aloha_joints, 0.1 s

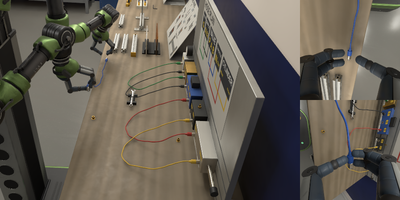R joints -63 -30 143 0 -112 50, 246 -42 192, 63 16 -76, 74 17 65, 7, tips 0 -12 128, 12 12 130, -12 13 130. L joints 58 -6 103 -28 -112 -65, 227 513 49, 16 0 -99, -99 -1 -16, 22, tips 0 20 130, 12 -19 131, -12 -18 131. Torso joints 733. Base. Camera 447 -996 826, 3 81 -58, 100 1 5
[1.015, -0.100, 1.789, -0.488, -1.956, -1.135, 0.17, 0.000, 0.020, 0.130, 0.012, -0.019, 0.131, -0.012, -0.018, 0.131, -1.107, -0.530, 2.493, 0.004, -1.952, 0.878, 0.06, 0.000, -0.012, 0.128, 0.012, 0.012, 0.130, -0.012, 0.013, 0.130, 0.733, 0.000, 0.000, 0.000]

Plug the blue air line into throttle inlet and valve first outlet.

[1.015, -0.100, 1.790, -0.488, -1.956, -1.135, 0.17, 0.000, 0.020, 0.130, 0.012, -0.020, 0.131, -0.012, -0.018, 0.131, -1.112, -0.552, 2.520, -0.012, -1.953, 0.876, 0.00, 0.000, -0.007, 0.126, 0.012, 0.007, 0.128, -0.012, 0.008, 0.128, 0.733, 0.000, 0.000, 0.000]
